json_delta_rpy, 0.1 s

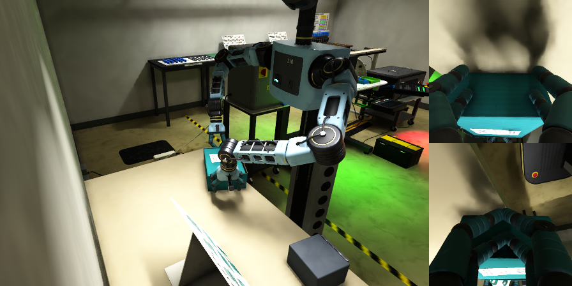R 346 -181 49, 10 39 -92, -97 23 0, 0, tips 19 -1 129, 19 7 131, -19 9 133, -19 3 126. L 415 114 48, -11 -38 -92, 97 -24 -2, 80, tips 18 48 131, 19 -48 131, -19 -48 131, -19 49 131. Base. Camera 748 928 689, -29 -84 -46, -94 33 -1

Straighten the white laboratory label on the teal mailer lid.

{"right": {"position": {"x": 10.1, "y": 1.0, "z": -0.5}, "rotation": {"roll": -0.1, "pitch": -0.1, "yaw": 1.6}}, "left": {"position": {"x": 1.1, "y": 2.3, "z": 0.0}, "rotation": {"roll": 0.1, "pitch": 0.1, "yaw": 1.7}}}
